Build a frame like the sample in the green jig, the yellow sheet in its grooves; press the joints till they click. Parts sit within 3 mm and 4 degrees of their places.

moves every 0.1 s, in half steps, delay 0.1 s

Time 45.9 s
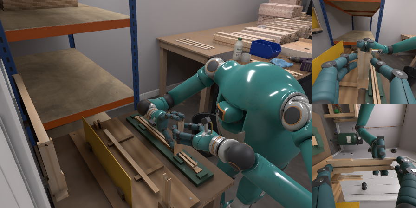C530 R522625411555500416500400500126t500419642i512581642m488581643e518654524 L523616408440517578579501561029t500524645i512477646m488477646e620635332

Lt500496500i500505500m500505500
Lt500501500i500500501m500501500
Lt500494498i500504499m500504499
Lt500488496i500508497m500508497
Lt500483493i500512495m500512495
Rt500508504i500496502m500494503 Lt500484494m500512496
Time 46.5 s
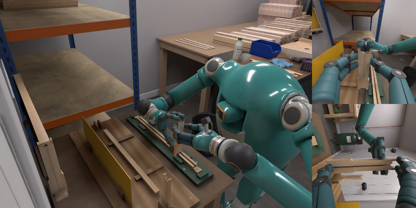C530 R522625411555500416500400500126t500419642i512581642m488581643e518654524 L523616408440518578579501561024t500521645i512480647m488480647e620635332

Rt500503501i500499501m500498501 Lt500484494i500512496m500512496
Rt500499499i500501499m500501499
Rt500498498i500502498m500502498
Rt500497498i500503498m500503498
Rt500496497i500505497m500504497
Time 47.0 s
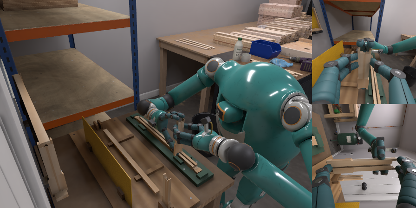C530 R522625411555500416500400500126t500417640i512582641m488582642e518654524 L523616408440518578579501561022t500521645i512481646m488481646e620635332

Rt500491494i500508495m500508494
hold
hold
Ri500502498
hold
hold
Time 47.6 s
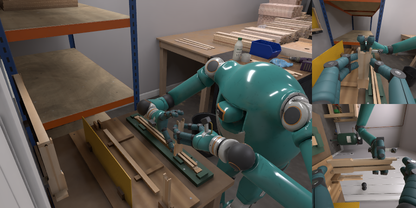C530 R522625411555500416500400500126t500408634i512591636m488590635e518654524 L523616408440518578579501561022t500521645i512481646m488481646e620635332

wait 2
R499500501
R493500510
R484500523
R475498540507502496500
R473498549514506491500
R483498541524510484500
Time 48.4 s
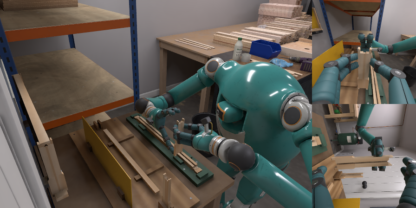C530 R519625416554501416499400498126t500408634i512591636m488591635e518653528 L523616407440517578579501561022t500521645i512481646m488481646e620635332

R494498527532514478500e481460554
R498498520536514477500e478448551
R500500520538514475500
R500498520536516474500
R498500520536516474500
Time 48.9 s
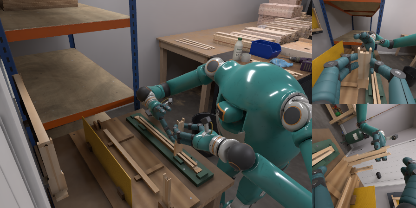C530 R516625424546517413478407471126t500408634i512591636m488591635e514642541 L524616408440517578579501561022t500521645i512481646m488481646e620635332

R498498520538514475500
R498496520538514475500
R500498520538516475500
R499498518538516475500
R498498520536514474500
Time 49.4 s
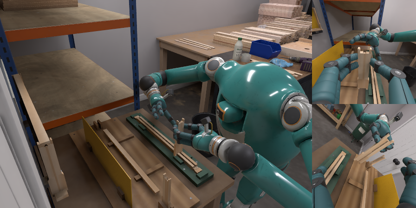C530 R516625430539537416452431447126t500408634i512591636m488591635e510627549 L523616408440517578579501561022t500521645i512481646m488481646e620635332

R498498520536514474500 L501500499
R499498518536516477500e489446503 L511506500
R499498518536516477500e489448497 L524516498
R499498518538514475500e490458493 L541524498
R498498517536514477500e490464487 L555532497
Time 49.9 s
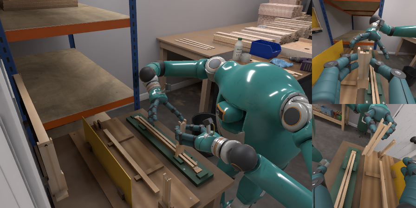C530 R515625435539555426430465437126t500408634i512591636m488591635e506613550 L526617407440518578579501561022t500521645i512481646m488481646e623636332

R497498514531512480500e493470487 L559536496
R499500513525510482500 L556534496
R499498510518508487500 L544524498
R500502506513504493500 L530520498499500499500
R499500501506502497500 L514510500
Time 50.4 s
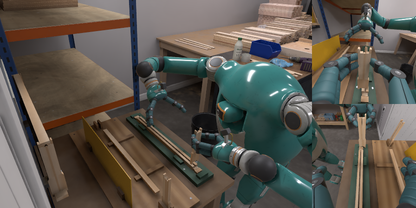C530 R515625440543566438420496440126t500408634i512591636m488591635e505605547 L541626406440518578579501561022t500521645i512481646m488481646e641641336

hold
hold
hold
Rt500503502i500498502m500498502
Rt500508506i500492506m500493506
Rt500513509i500487509m500487509
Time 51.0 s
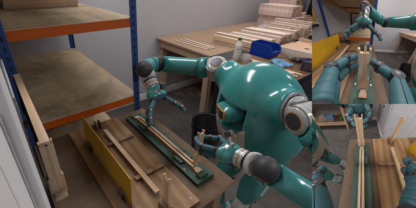C530 R515625440544567440420499441126t500409635i512590636m488590636e504605547 L542627406440518578579501561022t500521645i512481646m488481646e644641336

Rt500514509i500485509m500485509
Rm500488507
Rt500506504
Ri500497502m500497502
hold
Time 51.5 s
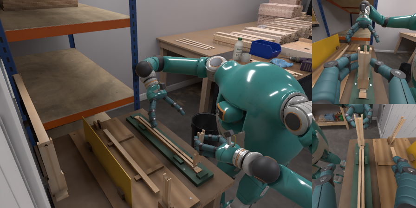C530 R515625440544567440420499441126t500424645i512575646m488575646e504605547 L542627406440518578579501561022t500521645i512481646m488481646e644641336

Rt500505500i500494501m500495500
Rt500512500i500487500m500488500 L501506501
Rm500488500 L501512501
Rt500510499i500490499m500489499 L501514501
Rt500507500i500489500m500489500 L500512500
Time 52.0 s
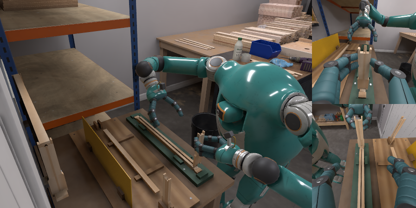C530 R515625440544567440420499441110t500435646i512562647m488562647e504605547 L543629407440518578579501561022t500521645i512481646m488481646e644641337

Rt500506500i500488500m500489500 L499514501
Rt500506500i500488500m500488500 L499514501
Rt500506500i500488500m500488500 L499514504
Rt500507500i500488500m500488500 L497512506
Rt500508500i500488500m500488500 L497512503
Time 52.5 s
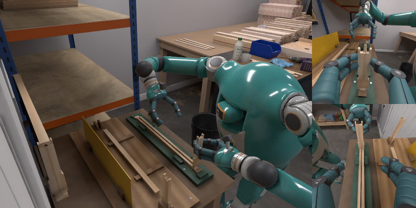C530 R515625440544567440420499441084t500445646i512546647m488546647e504605547 L542633407440518578579501561022t500521645i512481646m488481646e645644338

Rt500509500i500488500m500488500 L500512500
Rt500509500i500490500m500490500
Rt500509500i500495500m500495500 L500502500
Rt500509500i500496500m500496500
Rt500511500
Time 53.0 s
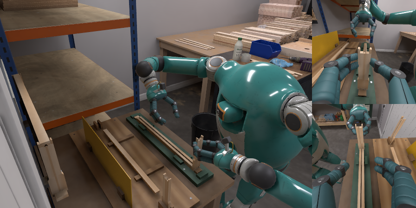C530 R515625440544567440420499441058t500457646i512532647m488533647e504605547 L542635407440518578579501561022t500521645i512481646m488481646e645645339

Rt500501500
Rt500504499i500495499m500495499
Ri500499500m500499500 Lt500481493i500515495m500515495
Rt500506499i500497500m500497500 L500504500t500471486i500524490m500523491
Rt500503500i500502500m500502500 L500506500t500467483i500527488m500526489
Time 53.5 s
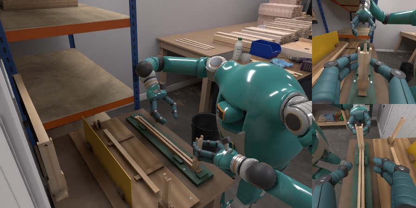C530 R515625440544567440420499441047t500465645i512529646m488529646e504605547 L542635407440518578579501561022t500520645i512481646m488481646e645645339

Rt500502500i500499500m500499500 L500510500t500467482m500527488
Rt500501500i500502500m500502500 L500510500
Rt500501500 L500512500
L500514500499502499500
L500516500
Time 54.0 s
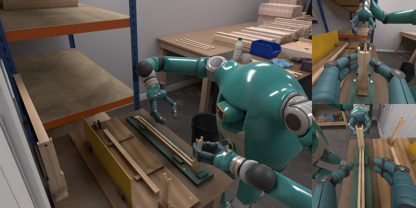C530 R515625440544567440420499441045t500468645i512530646m488530647e504605547 L542636407440518578579502561021t500519645i512481646m488481646e646646340

L499518499
hold
hold
L500512500
L500506500
L500500500
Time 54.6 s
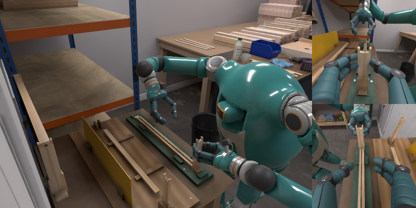C530 R515625440544567440420499441045t500468645i512530646m488530647e504605547 L542636407440518578580502560021t500519645i512481646m488481646e645647340

L500496500
L500494500
L500492500
L500494500
hold
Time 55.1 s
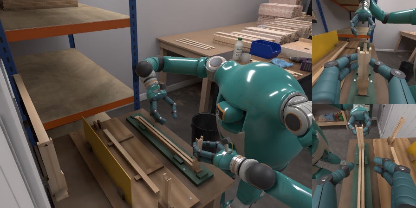C530 R515625440544567440420499441045t500468645i512530646m488530647e504605547 L542635407441519578580501560021t500519645i512481646m488481646e645645339

hold
hold
hold
R495500487 L500504500t500482493i500514495m500514495
R488498469 L500508500t500501500i500501500m500501500
R480496445501502501500 L500508500t500501500i500499500m500499500
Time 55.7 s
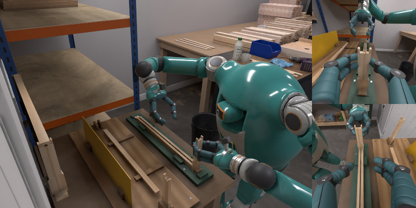C530 R514625438544567440420499440045t500468645i512530646m488530647e504605545 L542635407441519578580502560022t500520645i512481646m488481646e645645339

R474494426503502503500 Lt500502500i500497500m500497500
R471494406502502504500 Lt500503500i500496500m500496500
R471494392502504504500 L501500499t500508500i500492500m500492500
R475496385503506506500 L508498489t500509500i500492500m500492500
R480500382502504507500e500478384 L518494476t500506500
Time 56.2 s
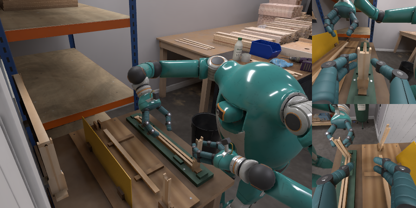C530 R507624414541569440418498442045t500468645i512530646m488530647e499604523 L543636407441519578580501560034t500526645i512475646m488475646e645646340

R488502380502504507500 L529486458500502500500
R496502383 L534476444497508497500
R501504395502504504500 L531454436493522496500e495466479
R502506414502504504500 L523436433491536495500e455450460
R501504438499504504500 L516432437491538495500
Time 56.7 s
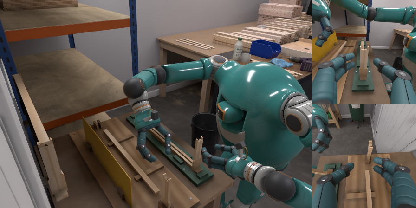C530 R505624383536572441417496444045t500468645i512530646m488530647e502600491 L550628393450523584586501551043t500531645i512470646m488470646e650642339

R502504460 L510440449491534495500
R501502482 L508456466493524496500
R500500494 L505472477494514497500
L503488489499508499500
hold
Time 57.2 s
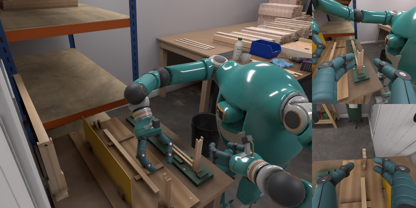C530 R506625376535572440417495445045t500468645i512530646m488530647e506598481 L553615383472530591596500529043t500531645i512470646m488470646e638631331

L500500500500500500500
hold
hold
R503508494t500504500i500495500m500495500
R507516487503500500500
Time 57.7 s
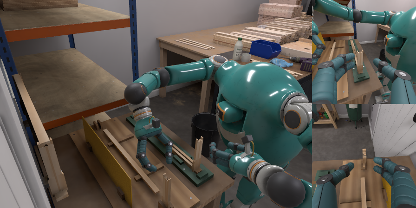C530 R506625376535572440416495445045t500468645i512530646m488530647e506598481 L553615382473530591596500529043t500531645i512470646m488470646e637630331

R511524480t500505500m500495500
R512526476t500504500i500495500m500495500
R514528477t500504500i500495500m500495500
R512528479t500504500m500495500
R510524481t500504500i500495500m500495500
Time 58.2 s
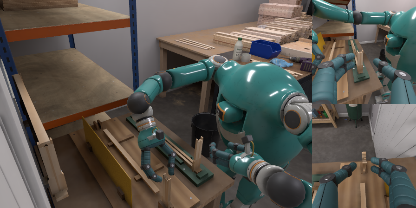C530 R509632370535573441417495445031t500475645i512523646m488523646e509601476 L553615382473530591596500529043t500531645i512470646m488470646e637630331

R508518486t500504500i500495500m500495500
R505510491t500504500i500495500m500495500
Rt500504500i500495500m500495500
Rt500504500i500495500m500495500
Rt500504500i500495500m500495500
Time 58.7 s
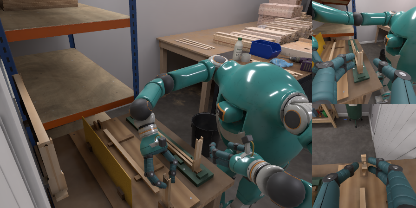C530 R510635367535573441417495445019t500480645i512516646m488516647e510603473 L553615382473530591596500529043t500531645i512470646m488470646e637630331

Rt500504500i500495500m500495500
Rt500504500i500495500m500495500
Rt500504500i500495500m500495500
Rt500504500i500495500m500495500
Rt500499500i500495500m500498500
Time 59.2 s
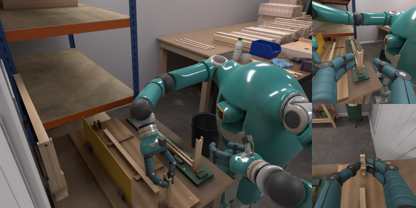C530 R510635368535573441417495445007t500485645i512510647m488510647e510603474 L553615382473530591596500529043t500531645i512470646m488470646e637630331

Rt500504498i500497498m500496498
R500498500t500513494i500492495m500491495
R500486500t500521490i500487493m500486493
R500470500t500521490i500486493m500485493
R500452500
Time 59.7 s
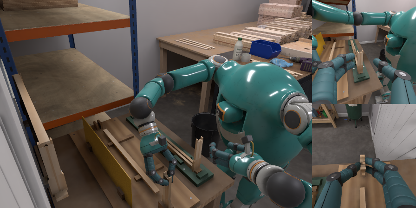C530 R510633368535573441416495445004t500487645i512508646m488508646e510602473 L553615382473530591596500529043t500531645i512470646m488470646e637630331

R499442504500502500500e499460501
R491448527500510500500
R480462556500520500500
R468480586500530500500
R463492605500538500500
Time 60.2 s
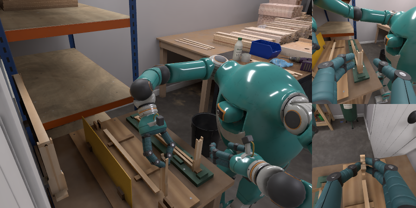C530 R507621376528573438411495455003t500487645i512508646m488508646e506595481 L553615382473530591596500529043t500531645i512470646m488470646e637630331

R461498613500542500500e466486637
R463496614500542500500e480478631 L499500501
R464498613501540499500e493480623 L485498505497498500500
R466500614501540499500e504480617 L468496511496496499500
R466498614501540499500e514480616 L444492515491494497500
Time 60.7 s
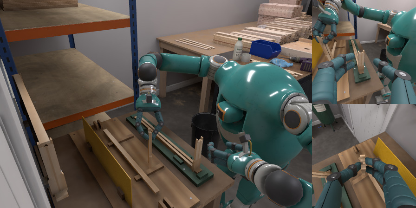C530 R496620406501573432400495492003t500487645i512508646m488508646e499591517 L551615383472531591595500530043t500531645i512470646m488470646e636630330

R469500614501540499500e522482610 L421492522489492497500
R471500614500540500500e531482604 L400488529487488496500
R473500615500540500500e540476602 L388484534486486495500
R476502615501540499500e546480597 L382484534484486496500
R477502616501540499500e553480592 L382486534483486495500
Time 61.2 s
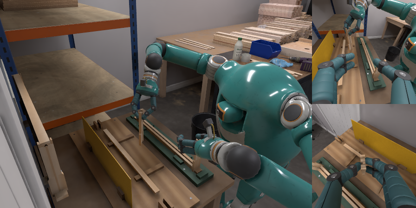C530 R487620438476573436405495531003t500487645i512508646m488508646e506585548 L526612390465542584592501538043t500531645i512470646m488470646e615621328

R478504615500540500500 L382488534483484495500
R481504615500538500500 L381492535484484496500
R484502615501538501500 L381498535483484498500
R486504616503538500500 L381510535482486496500
R487504615501538499500 L382520534483486495500
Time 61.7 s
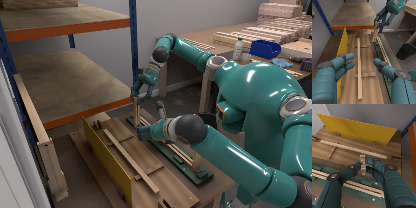C530 R481621471454573450423495563003t500487645i512508646m488508646e524581571 L493611399457556571587504550043t500531645i512470646m488470646e584612336

R484504612500536500500 L383530535484484496500
R488506599500532500500 L388540534484484496500
R495510581501526499500 L392548532486486497500
R503514552501516499500 L406550529489488497500
R508518527500508500500 L423548523489490497500
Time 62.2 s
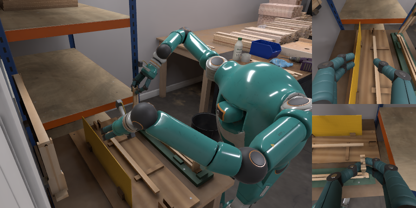C530 R478623498442573465445495583003t500487645i512508646m488508646e545575585 L463621408452567557580508559043t500531645i512470646m488470646e561606355

R507510510 L444536515491492497500
R503504503 L465524511
L485512505497498500500
L496506502
hold
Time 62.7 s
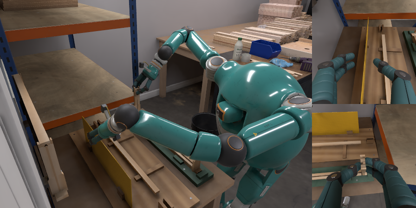C530 R479625500441573466446495584003t500487645i512508646m488508646e548574586 L452628411451571551578510562043t500531645i512470646m488470646e552604368

L500502500
hold
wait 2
R500506500
R500512500501500499500
R501514499
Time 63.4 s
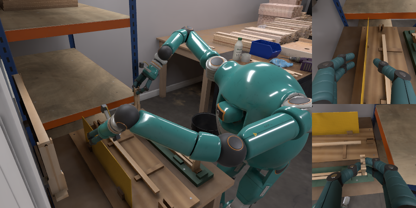C530 R479625500441573466446495584003t500487645i512508646m488508646e548574586 L452628411451571551578510562043t500531645i512470646m488470646e552604368

R501512499
R503514500
R501514499
R503512497
R501512496
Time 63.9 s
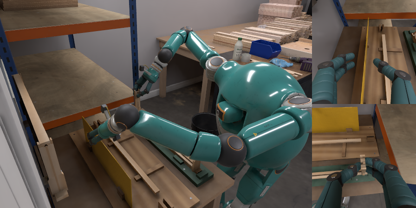C530 R479629500441574467446495584003t500487645i512508646m488508646e547574586 L452628411451571551578510562043t500531645i512470646m488470646e552604368

R501512499
R500512500
R500508500
hold
hold
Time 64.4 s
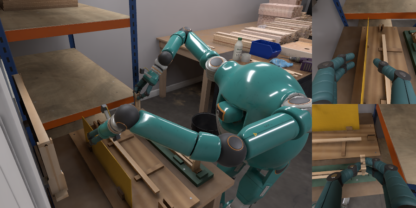C530 R480632499441574467446495584003t500487645i512508646m488508646e546575585 L452628411451571551578510562043t500531645i512470646m488470646e552604368

R500504500t500522488i500483493m500482491
R500506500t500530481i500477488m500476486
R500510500i500476487m500475485
R500510500t500531480m500474485
R500514500t500530481
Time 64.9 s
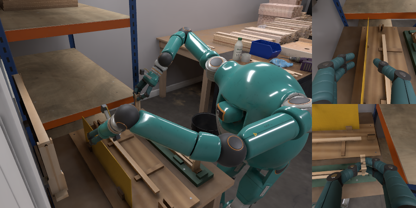C530 R479633499441574467446495584002t500488644i512508646m488508646e546575585 L452628411451571551578510562043t500531645i512470646m488470646e552604368

R499520501500500497500
R499524501
R500526500
R500526500i500475486m500475486
hold
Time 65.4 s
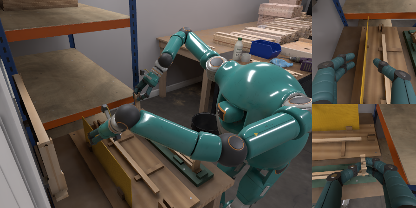C530 R479634499440573466446495584002t500489644i512508646m488508646e545575585 L452628411451571551578510562043t500531645i512470646m488470646e552604368

hold
R501516501
R501506501
R500502500
R500498500
R500494500
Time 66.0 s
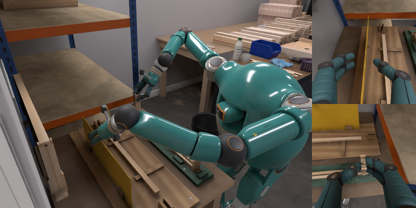C530 R479633499442574467446495584002t500489644i512508646m488508646e546575585 L452628411451571551578510562043t500531645i512470646m488470646e552605368

R500492500
hold
R500496500
hold
hold
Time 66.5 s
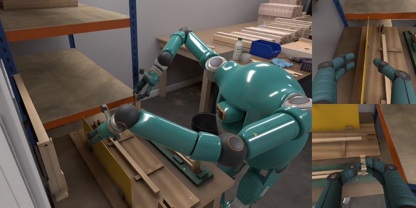C530 R480632499442574467446495584002t500488644i512508646m488508646e546575585 L452628411451571551578510562043t500531645i512470646m488470646e552604368

hold
R499506501t500516492i500487494m500486494 L500510500t500496500i500505500m500505500
R500508503t500501500i500499500m500499500 L499518501503498500500
R501508501t500499500i500501500m500501500 L497528500t500496500
Rt500498500i500503500m500503500 L499532499t500496500i500505500m500504500
